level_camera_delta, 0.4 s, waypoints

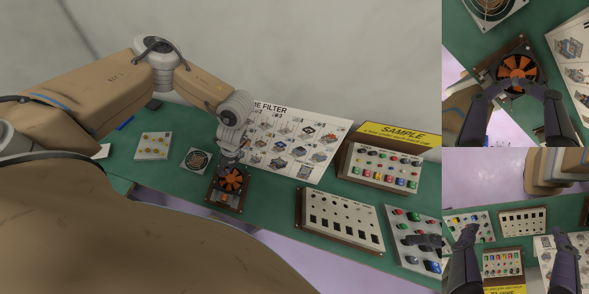R 440 334 -19, 0 100 0, -88 0 47, 126, tips 0 -74 146, 0 74 147. L 27 537 261, -1 100 0, 75 1 66, 10, tips 0 13 146, 0 -13 146. Base. Head 28 55. Camera 646, 0 82 57, 100 0 0

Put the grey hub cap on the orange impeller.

R500500500i500500500 L514524491500500499490t500488495i500518492 B500500500
